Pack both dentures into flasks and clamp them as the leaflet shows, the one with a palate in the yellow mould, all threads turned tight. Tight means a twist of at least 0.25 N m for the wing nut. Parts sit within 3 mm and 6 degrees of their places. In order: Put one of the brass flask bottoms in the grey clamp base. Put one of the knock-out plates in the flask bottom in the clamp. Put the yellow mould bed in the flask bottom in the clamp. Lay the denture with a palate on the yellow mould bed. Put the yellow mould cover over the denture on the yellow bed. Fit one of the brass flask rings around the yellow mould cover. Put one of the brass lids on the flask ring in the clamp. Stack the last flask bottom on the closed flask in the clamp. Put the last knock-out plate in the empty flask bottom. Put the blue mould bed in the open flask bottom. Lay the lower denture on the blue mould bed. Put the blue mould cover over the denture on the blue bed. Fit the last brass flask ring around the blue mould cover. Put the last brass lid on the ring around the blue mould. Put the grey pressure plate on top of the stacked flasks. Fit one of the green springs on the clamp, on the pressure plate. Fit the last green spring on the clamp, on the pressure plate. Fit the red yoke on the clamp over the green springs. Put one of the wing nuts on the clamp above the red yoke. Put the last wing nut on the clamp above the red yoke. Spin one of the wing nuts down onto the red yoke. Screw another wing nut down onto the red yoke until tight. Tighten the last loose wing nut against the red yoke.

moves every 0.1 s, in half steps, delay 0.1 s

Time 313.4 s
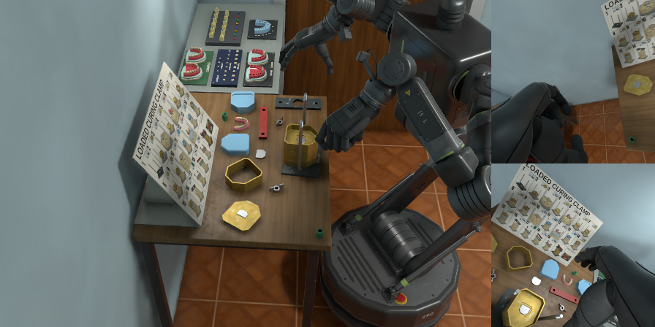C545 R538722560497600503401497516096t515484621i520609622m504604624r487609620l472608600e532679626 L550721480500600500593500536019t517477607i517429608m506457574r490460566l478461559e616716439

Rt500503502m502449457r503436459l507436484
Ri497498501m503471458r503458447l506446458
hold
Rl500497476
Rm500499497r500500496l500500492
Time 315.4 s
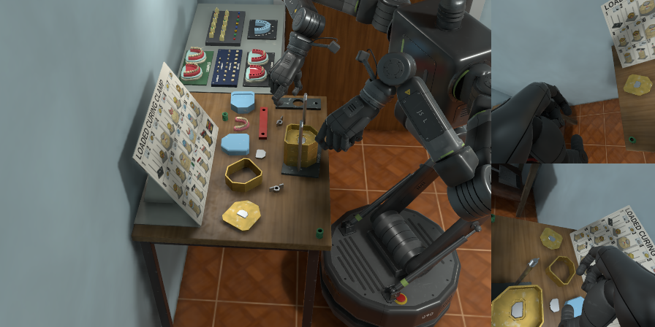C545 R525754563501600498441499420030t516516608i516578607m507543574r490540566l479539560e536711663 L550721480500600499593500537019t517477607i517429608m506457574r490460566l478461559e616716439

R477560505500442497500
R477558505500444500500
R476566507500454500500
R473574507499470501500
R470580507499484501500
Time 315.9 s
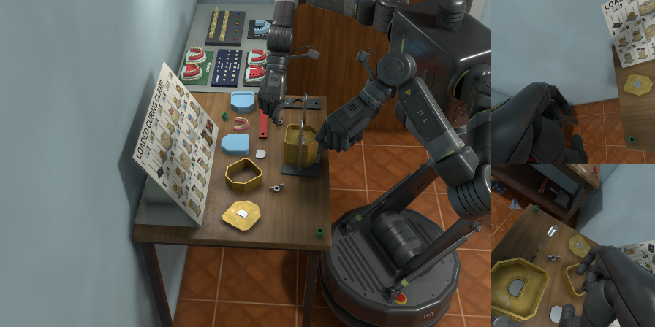C545 R519771564503600499481500402029t516516607i516578607m506543574r490540566l479539560e536719664 L551721480500600499593500537019t517477607i517429608m506457574r490460566l478461559e616716439

R469584508
R469586508e494528489
R469586508500500500500
R470584507
R473578507
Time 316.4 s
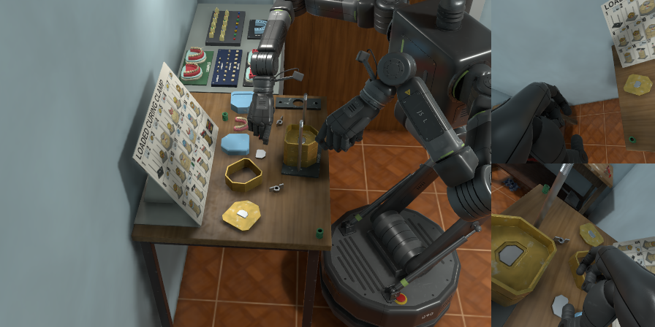C545 R510793566504600499486500401029t516516607i516578607m506543574r490540566l479539560e535727661 L550721480500600499593500537019t517477607i517429608m506457574r490460566l478461559e616716439

R482562504
R490544504
R496522501
R501508501
hold
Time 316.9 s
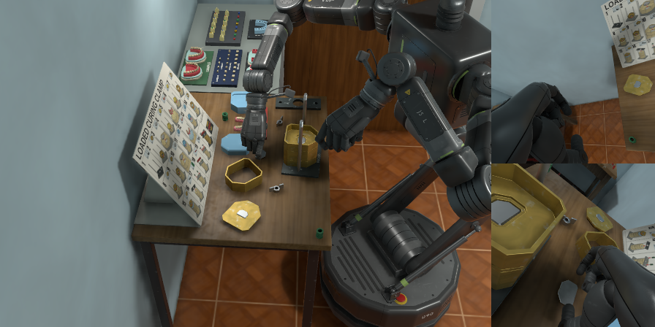C545 R507805567504600499486499401029t516516607i516578607m506543574r490540566l479539560e535732659 L550721480500600499593500537019t517477607i517429608m506457574r490460566l478461559e616716439

R501498501
hold
hold
R503512500
R503526500
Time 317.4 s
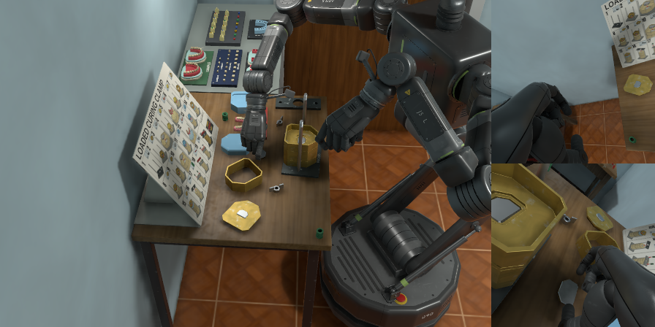C545 R507806567503600499486499401029t516516607i516578607m506543574r490540566l479539560e535733659 L550721480500600499593500537019t517477607i517429608m506457574r490460566l478461559e616716439

R501522501
hold
R501498501
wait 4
R501502499501500499500
R503506500
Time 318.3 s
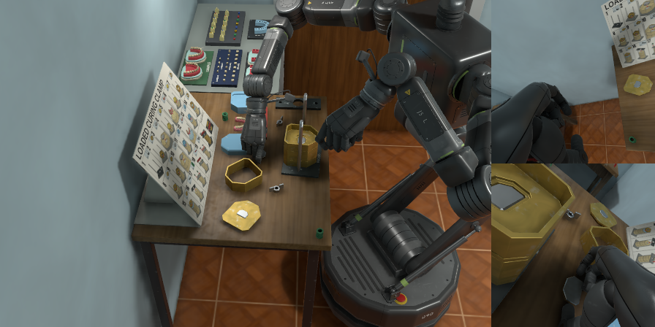C545 R506809567503600499486499401029t516516607i516578607m506543574r490540566l479539560e535734658 L550721480500600499593500537019t517477607i517429608m506457574r490460566l478461559e616716439

R503506500
R501498501
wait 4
Rt500499500
Rt501500500
Rt501506500i501494501
R503498500501502501500t501512500i501489501
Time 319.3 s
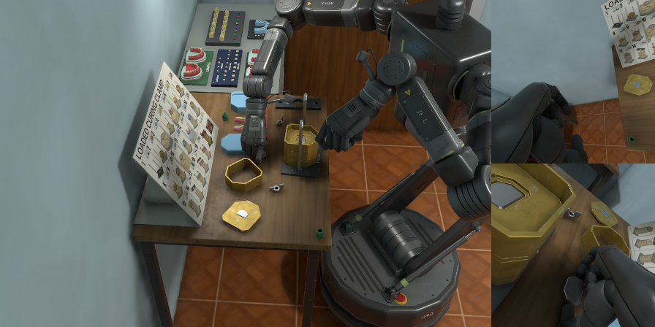C545 R506810567504600500486500401029t516516607i516578607m506543574r490540566l479539560e535734658 L550721480500600499593500537019t517477607i517429608m506457574r490460566l478461559e616716439

Ri501488500
Rt501506500i500498500
Rt500499498i501498498m500500499r500500499l500500499
Rt500502498i501495497m500500497r500500497l500500497
Rt500504497i501492496l501500497
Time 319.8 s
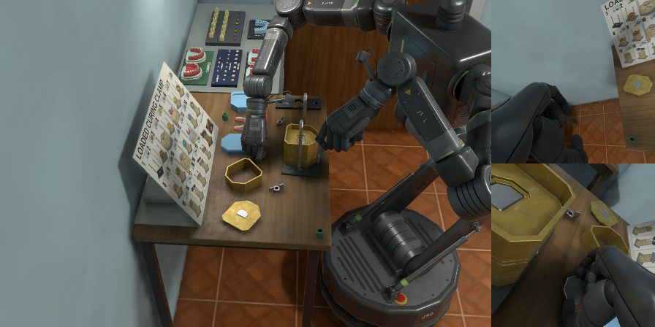C545 R507810567503600500485501401021t517522607i517572608m506543574r490540566l479539559e534734658 L551721480500600499593500537019t517477607i517429608m506457574r490460566l478461559e616716439

R501500501m500500497r500500497
Rt501508498i501491498m500500497r500500497l501501498
R501502501m501500497l501500498
Rm501500497r500500497l500500498
R503502500m500500497r500500497l500500498
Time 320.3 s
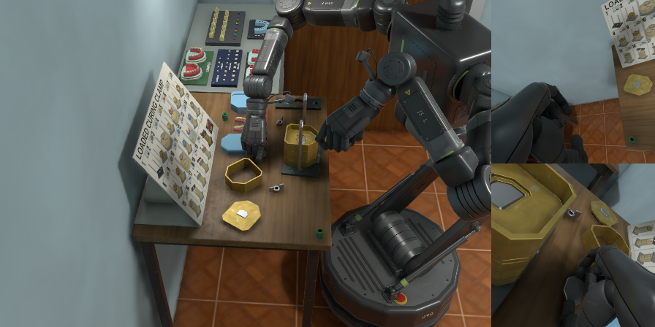C545 R507810567503600500485501401020t517522607i517571608m506543569r490540561l479540555e534734658 L551721480500600499593500537019t517477607i517429608m506457574r490460566l478461559e616716439

hold
Rm500500497r500501497l500501498
hold
hold
R501496501m500501498r500501499l500501499
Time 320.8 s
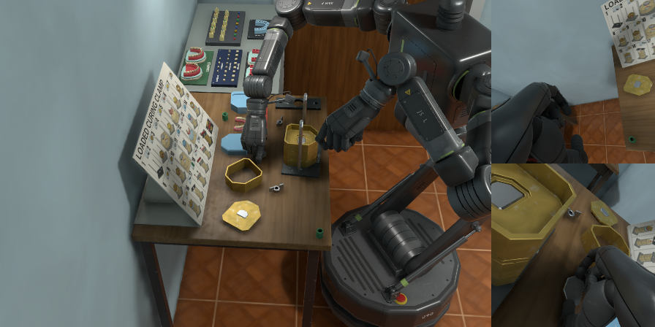C545 R507810567503600500485501401020t517521607i517571608m507544564r490541557l479541552e534734658 L551721480500600499593500537019t517477607i517429608m506457574r490460566l478461559e616716439

R501492501
R503480503
R503468509t500508497r499501499l500501499
R504460533500498500500
R503464561500496500500
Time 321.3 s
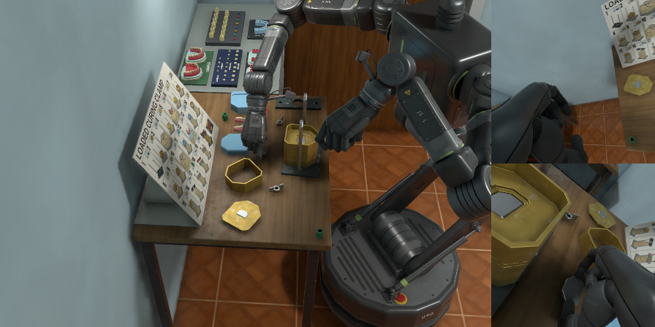C545 R507805569503600500485501401021t517521607i517570608m507545563r490542556l478542551e536732661 L550721480500600499593500537019t517477607i517429608m506457574r490460566l478461559e616716439

R507476591500494500500
R510488610500492500500
R510496619500492500500
R508500617500492500500
R509502606500494500500
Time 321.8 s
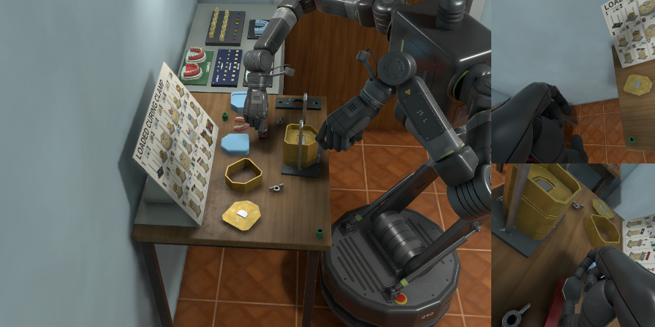C545 R508802596503600500491501400021t517522607i517570608m507545563r490542556l478542551e549728678 L551721480500600499593500537019t517477607i517429608m506457574r490460566l478461559e616716439

R509502589501494499500
R506508564
R502514540
R501512518500498500500
hold
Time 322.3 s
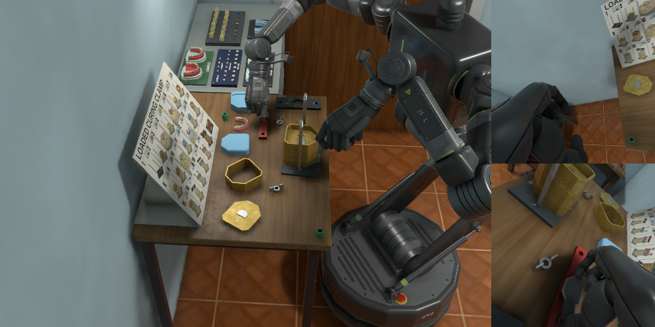C545 R510805611504600501494501400021t517522607i517570608m507545563r490542556l478542551e556726684 L551721480500600499593500537019t517477607i517429608m506457574r490460566l478461559e616716439

hold
hold
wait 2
R503498497
hold
hold
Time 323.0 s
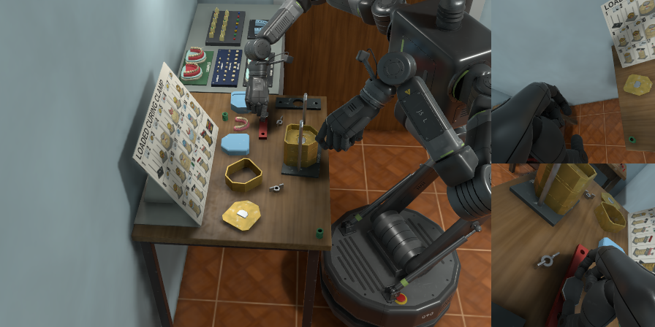C545 R510805610503600501495501400021t517522607i517570608m507545563r490542556l478542551e556726684 L551721480500600499593500537019t517477607i517429608m506457574r490460566l478461559e616716439

hold
R500498497
R499502499501496501500
R499506499
R500508500
R500506500
hold
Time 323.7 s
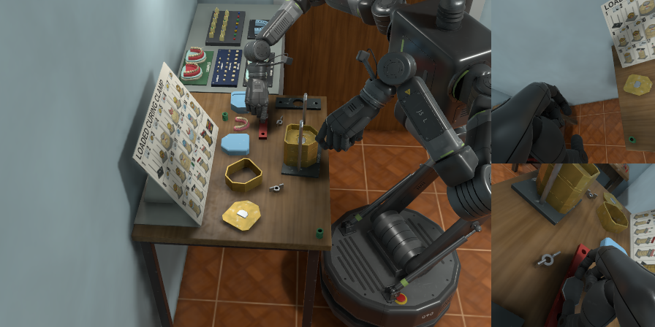C545 R509806610503600501497501400021t517522607i517571608m507545563r490542556l478542551e555727684 L551721480500600499593500537019t517477607i517429608m506457574r490460566l478461559e616716439

hold
R503502500500498500500t499506498i501493497r500501500
Rt500502499i501498499r500501500
Rt500499500i500501500r500499500
Rt500498500i500501500r500499500
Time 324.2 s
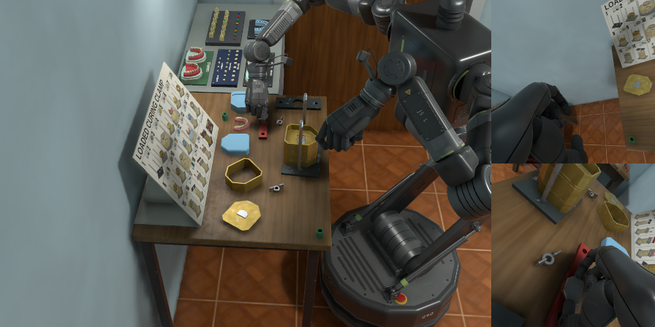C545 R509807610503600501497501400021t517522606i517572608m507545563r490542556l478542551e555727684 L551721480500600499593500537019t517477607i517429608m506457574r490460566l478461559e616716439

Rt500497500i500502500
Rt499497500i499503500
Rt499495501i499506500m500500502r500500501l500499501
Rt500497500i499506500m500499506r500499504l501497503
Rt500499500i499506500l501497504
Rm500500506r500499507l501499505
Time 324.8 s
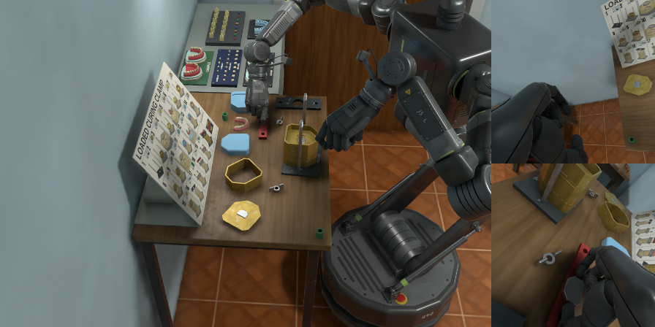C545 R509807610503600501497501400029t516516607i516577607m507544567r490541558l478540553e555727684 L551721480500600499593500537019t517477607i517429608m506457574r490460566l478461559e616716439

R500494500m500500506l500500503
R500476500r500500504l500500502e499484501
R501454499i500500501r500500502l500500502e503478506
R501438499i500498500r500500502e510478510
R501436499m500500501l501500502e513486510
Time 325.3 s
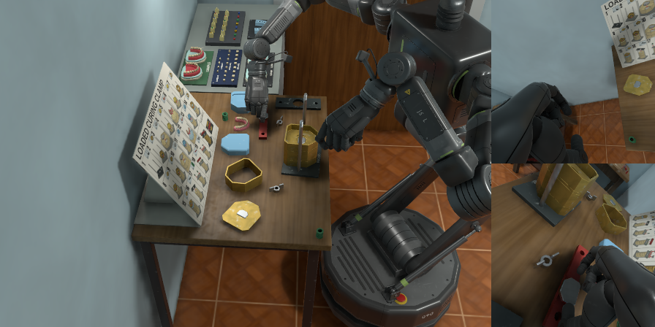C545 R509801610503600501497501400029t516517607i516579608m507544574r490540565l478539558e556724685 L550721480500600499593500537019t517477607i517429608m506457574r490460566l478461559e616716439

R500454500i500498500
hold
Rl500500501
hold
hold
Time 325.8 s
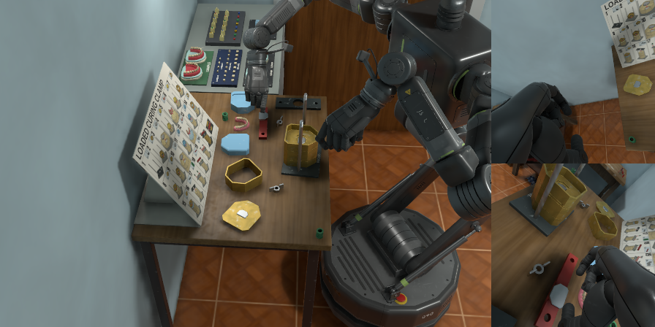C545 R509794610503600501497501400028t516517607i516577608m507543574r490540566l479539559e557723686 L551721480500600499593500537019t517477607i517429608m506457574r490460566l478461559e616716439

Rt500500501i500501502
Rt501496508i500507510m499501511
Rt503487515i502517516m498514534
Rt498477515i505524513m499537547
Rt498477508i506517506m501557537
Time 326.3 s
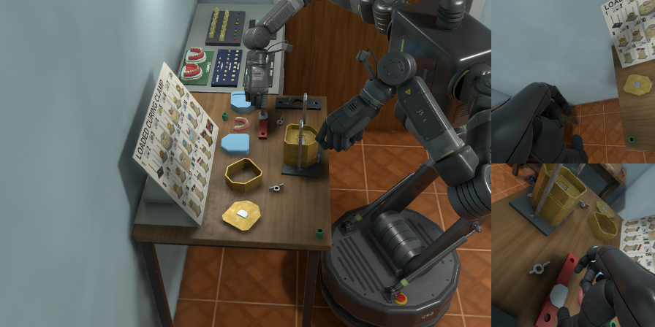C545 R509794610503600501497501400057t518504622i518596624m505556609r490540566l479539560e557723686 L551721480500600499593500537019t517477607i517429608m506457574r490460566l478461559e616716439

Rt498485502i506507501m502544517
Ri504503500m501526502
Rt500497499m500512499
hold
R501494499t499507501i500493501m500495500
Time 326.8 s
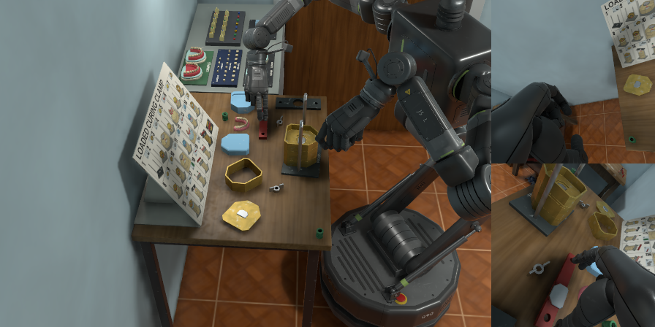C545 R509794610503600501497501400096t516488623i524605624m506606625r490540566l479539560e557723686 L551721480500600499593500537019t517477607i517429608m506457574r490460566l478461559e616716439

R501484499t499513501i500487501m500488500
R501476499500494500500t500517501i500487500m500488500
R501474499500484500500t500513500i500489500m500488500
R501478499500474500500t500513500i500488500m500488500
R501488499501466501500t500514500i500487500m500488500
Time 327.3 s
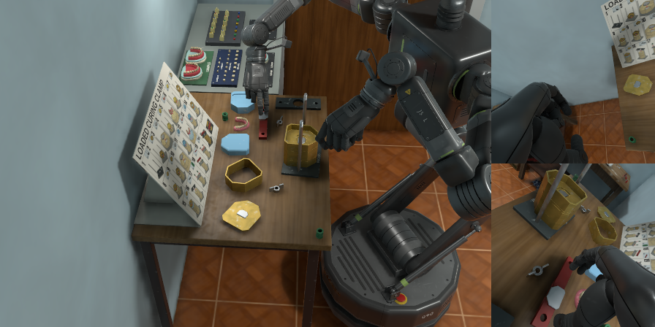C545 R509790610503600501507501400064t515508624i524586626m506588625r490540566l479539560e556722685 L551721480500600499593501537019t517477607i517429608m506457574r490460566l478461559e616716439

R501498499500464503500t500507500i500488500m500488500
R501504499499462501500t500504500i500495500m500495500
R503504500500464500500t500502500i500497500m500495500
R503502500500462500500t500503500
R503502500499462501500t500501500i500498500
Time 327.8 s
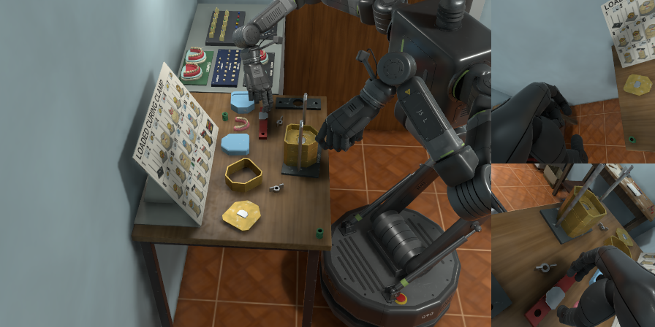C545 R509791610501600502538501408043t515517624i524575625m506576625r490540566l479539560e551725681 L550721480500600499593500537019t517477607i517429608m506457574r490460566l478461559e616716439

R501504499499464501500i500499500
R501504499499464501500t500502500i500499500m500499500
R503504500500464500500t500501500i500501500e479504479
R503504500500464500500
R503502500499464501500
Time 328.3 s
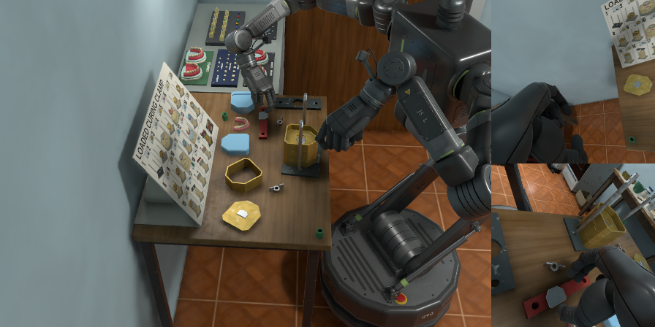C545 R509792610500600501566500424041t515519624i524575625m506575625r490540566l479539560e546726675 L550721480500600499593500537019t517477607i517429608m506457574r490460566l478461559e616716439

R501502499499462501500
R503502500499462501500i500499500
R503504500500462500500
R503504500500464500500e480500477
R503504500499464501500
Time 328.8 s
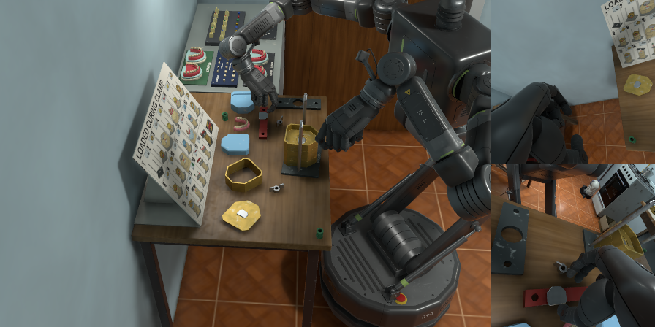C545 R510793610499600499586500450041t515519624i524574625m506575625r490540566l479539560e541728669 L550721480500600499593500537019t517477607i517429608m506457574r490460566l478461559e616716439

R501502499499464501500
R501502501499464501500
R503502500500464500500
R503504500500464500500
R503508500500468500500
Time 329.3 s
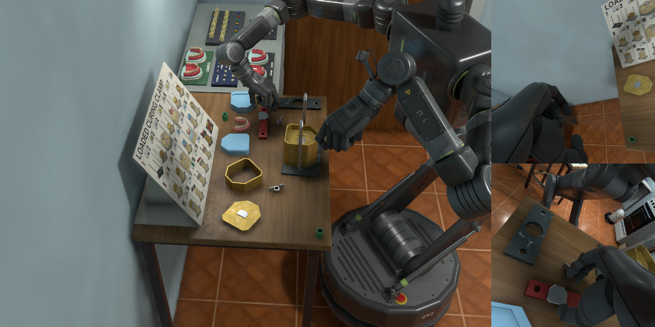C545 R510795610499600498598500479040t515519624i524574625m506575625r490540566l479539560e537729664 L550721480500600499593500537019t517477607i517429608m506457574r490460566l478461559e616716439

R501510501499474499500
R503514500499480499500
R503512500500488500500
hold
hold
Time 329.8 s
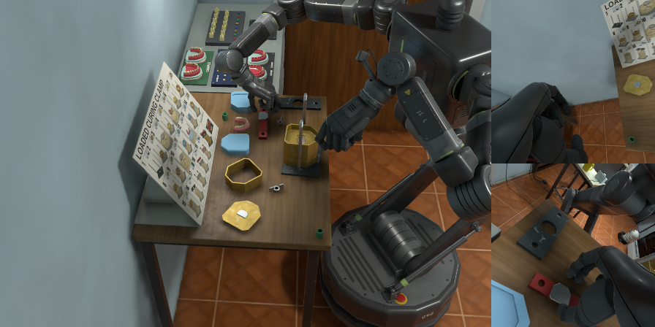C545 R510798610500600497600499494040t515519624i524574625m506575625r490540566l479539560e536730661 L550721480500600499593500537019t517477607i517429608m506457574r490460566l478461559e616716439

hold
R501518501499496501500
R500536503499494501500t500502500i500497500m500497500e497508491
R501532501t500508500i500491500m500492500
Rt500512500i500488500m500488500
Rt500511500i500489500m500489500
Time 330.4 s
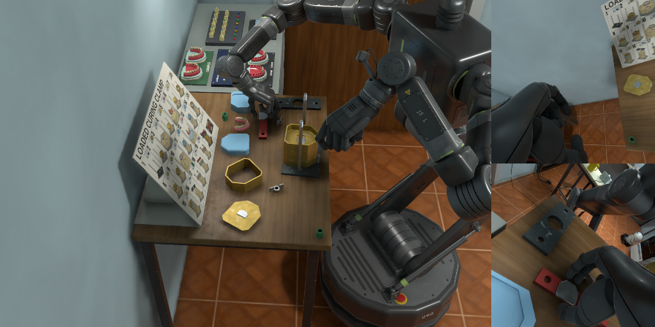C545 R509803610500600496600500497031t515523624i524569626m506569625r490540566l479539560e535732660 L550721480500600499593500537019t517477607i517429608m506457574r490460566l478461559e616716439

Rt500500499i500499500m500499500
Rt500505498i499498498m500499498r500500499l500500499
Rt501511497i499497498m500498497r500500497l500500497
Rt501513497i499495498m500495498l501500497
Rr500500497
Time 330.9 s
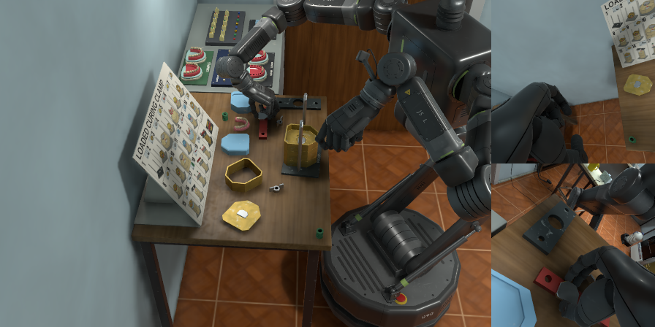C545 R510803610500600496600500497027t515525624i524566625m506567625r490540564l478539558e535732660 L550721480500600499593500537019t517477607i517429608m506457574r490460566l478461559e616716439

Ri499494499r500500497l501501498
Rl501501498
Rr500500497l500500498
Rr500500497l500500498
hold
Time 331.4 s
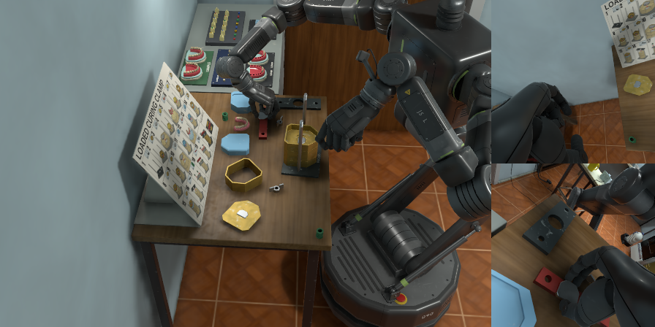C545 R510803610500600496600500497026t515525624i524566626m506567625r490540560l479540555e535732660 L550721480500600499593500537019t517477607i517429608m506457574r490460566l478461559e616716439

Rr500501497l500501498
R503492500
R501482499
R503470497r500501499l500501499
R509452489
